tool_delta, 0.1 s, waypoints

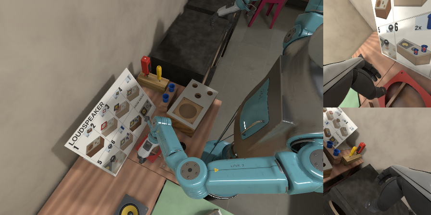R 315 597 840, 0 100 0, -95 0 30, 57, tips 15 11 124, 21 82 125, 4 83 125. L -74 871 235, 0 100 0, 61 0 80, 28, tips 15 -25 125, 21 -68 126, 4 -69 125. Base. Camera 1734, 0 87 50, 100 0 0

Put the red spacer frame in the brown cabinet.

R500500500500500500501t499500500i500500500m500500501 L501499507t500500500i500500500m500500500 B500500500
